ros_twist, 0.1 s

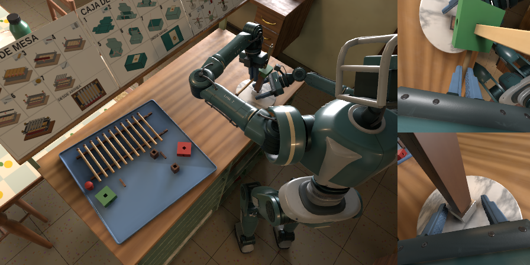R 497 119 860, 3 85 -52, 100 -4 0, 67. L 445 175 1014, -23 -18 -96, -70 -65 29, 9. Base. Camera -382 544 1916, 53 -10 -84, -11 -99 4

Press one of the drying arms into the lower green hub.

right_twist: {linear: {x: 0.000, y: 0.000, z: 0.000}, angular: {x: 0.00, y: 0.00, z: 0.00}}
right_gripper: {position: 0.067}
left_twist: {linear: {x: 0.012, y: -0.011, z: 0.000}, angular: {x: 0.00, y: 0.00, z: 0.00}}
left_gripper: {position: 0.000}
cmd_vel: {linear: {x: 0.000, y: 0.000}, angular: {z: 0.00}}
